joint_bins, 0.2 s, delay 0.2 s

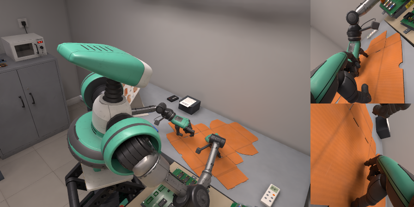R joints 44 29 -46 89 53 -52 -52, 587 -66 10, 48 -8 -87, 19 98 2, 71, tips 11 -10 122, 15 108 123, 6 44 75, -10 41 66, -22 39 60. L joints 13 31 -25 121 48 -51 -25, 458 34 64, 34 -26 -90, -47 79 -41, 28, tips 16 -17 107, 16 -77 108, 6 -44 74, -10 -40 66, -21 -39 60. Torso joints 259. Base. Camera -129 -663 843, 39 75 -54, 90 -44 5

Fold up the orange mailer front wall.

128 128 128 128 128 128 128 185 128 128 128 128 128 128 128 128 128 128 128 128 128 128 128 124 115 127 136 95 105 157 75 128 128 128 128 128 128 128 128 128 128 128 128 128 128 128 128 128 128 128
